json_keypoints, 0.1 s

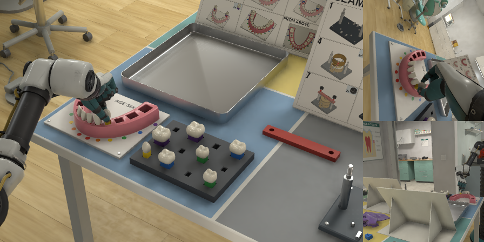R 504 -354 70, 25 -24 -94, 84 54 8, 4, tips 15 34 124, 15 61 125, 7 45 63, -10 43 56, -22 42 51. Base. Camera -440 -964 884, 73 32 -60, 39 -92 -2
{"arm": {"points": [474.5, -324.6, 182.4, 494.1, -360.1, 68.9, 514.3, -347.1, 70.9], "thumb": [15.5, 34.2, 124.2], "index": [15.4, 61.4, 125.2], "middle": [6.7, 45.1, 62.6], "ring": [-9.8, 43.0, 55.8], "little": [-22.2, 42.1, 51.1]}, "base": [0.0, 0.0, 0.000]}

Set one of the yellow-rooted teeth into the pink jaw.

{"arm": {"points": [474.6, -324.7, 176.8, 496.1, -359.0, 63.4, 512.9, -348.2, 65.1], "thumb": [16.9, 45.8, 120.2], "index": [17.1, 50.5, 121.9], "ring": [-9.9, 43.2, 55.6], "little": [-21.9, 42.1, 51.3]}}
